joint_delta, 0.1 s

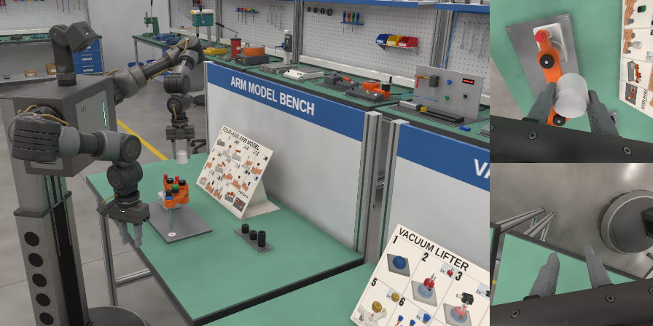R joints 115 55 -125 127 -71 3 80, 410 -371 197, 0 0 -100, -98 22 0, 36. L joints 119 39 -121 143 -60 2 117, 366 237 235, 3 -9 -100, 95 30 1, 44. Torso joints 790. Base. Camera 968 -1509 907, -18 92 -36, 98 19 0

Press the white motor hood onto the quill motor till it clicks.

R500502500499500500498500 L500405542468518528570490
